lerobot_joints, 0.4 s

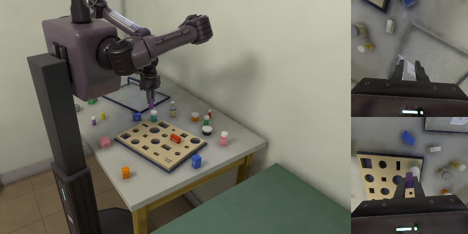R joints 107 24 -113 127 -69 3 87, 327 -64 151, 0 -1 -100, 97 23 0, 19. L joints 108 29 -122 107 -63 9 12, 450 121 134, 0 0 -100, -45 90 0, 27. Torso joints 932. Base. Camera -455 -983 771, 62 59 -51, 70 -72 2
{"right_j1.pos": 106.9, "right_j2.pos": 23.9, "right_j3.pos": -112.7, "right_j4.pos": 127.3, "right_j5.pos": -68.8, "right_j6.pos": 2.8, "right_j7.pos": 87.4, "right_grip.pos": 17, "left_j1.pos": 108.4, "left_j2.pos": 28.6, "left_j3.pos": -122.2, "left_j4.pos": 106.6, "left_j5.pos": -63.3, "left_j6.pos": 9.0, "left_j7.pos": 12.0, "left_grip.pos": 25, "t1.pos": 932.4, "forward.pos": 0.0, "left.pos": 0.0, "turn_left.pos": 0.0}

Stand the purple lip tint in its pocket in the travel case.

{"right_j1.pos": 105.8, "right_j2.pos": 21.4, "right_j3.pos": -112.5, "right_j4.pos": 126.8, "right_j5.pos": -68.2, "right_j6.pos": 1.8, "right_j7.pos": 88.1, "right_grip.pos": 13, "left_j1.pos": 107.5, "left_j2.pos": 28.8, "left_j3.pos": -123.0, "left_j4.pos": 105.8, "left_j5.pos": -62.6, "left_j6.pos": 8.2, "left_j7.pos": 11.1, "left_grip.pos": 25, "t1.pos": 932.6, "forward.pos": -0.1, "left.pos": -0.1, "turn_left.pos": 0.0}
